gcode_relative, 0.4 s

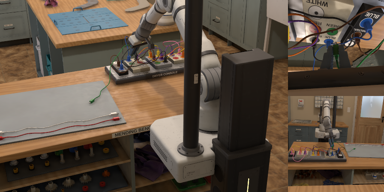R 830 42 125, 52 21 -83, -36 93 1, 11. Base. Camera -1238 728 937, 85 -30 -44, -35 -94 -2

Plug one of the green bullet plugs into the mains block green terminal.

G91 G1 X9.2 Y-2.4 Z-28.0 A0.0 B0.0 C0.0 S0.2
